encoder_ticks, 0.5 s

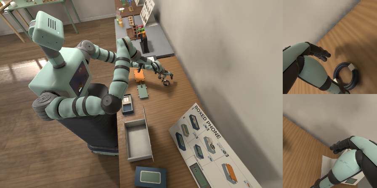R joints 97 20 -53 90 104 -135 127, 491 70 1155, 0 0 -100, 100 1 0, 81, tips 13 -10 103, 18 89 104, 3 90 105. L joints 42 31 -21 70 37 -82 70, 627 312 828, 0 0 -100, -91 -41 0, 78, tips 12 6 105, 18 -85 105, 3 -84 105. Torso joints 272. Base. Camera 569 -499 1692, -14 59 -79, 99 11 -9
3156,2280,1450,3070,3229,517,3492,81,13,-10,103,18,89,104,3,90,105,2526,2399,1809,2843,2470,1120,2842,78,12,6,105,18,-85,105,3,-84,105,272,0,0,2048

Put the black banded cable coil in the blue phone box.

3156,2280,1449,3070,3230,517,3492,81,13,-10,103,18,89,104,3,90,105,2518,2383,1788,2789,2430,1194,2831,77,12,6,105,18,-84,105,3,-85,105,272,0,0,2048
